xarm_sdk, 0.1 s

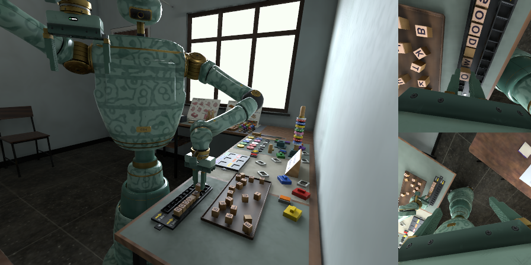R 385 -147 469, 0 0 -100, 0 -100 0, 110. L 324 202 58, -1 1 -100, -71 -70 0, 21. Base. Camera 965 6 437, -93 27 -24, 27 96 4
right.set_servo_cartesian([384.7, -147.1, 469.3, 180.0, 0.2, -0.1])
right.set_gripper_position(850)
left.set_servo_cartesian([324.0, 202.2, 57.8, 180.0, 0.8, -45.6])
left.set_gripper_position(161)
base.move(0.0, 0.0, 0.0)

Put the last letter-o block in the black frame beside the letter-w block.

right.set_servo_cartesian([384.8, -147.1, 469.3, 180.0, 0.2, -0.1])
left.set_servo_cartesian([323.4, 202.7, 43.4, 180.0, 0.7, -45.8])
left.set_gripper_position(85)
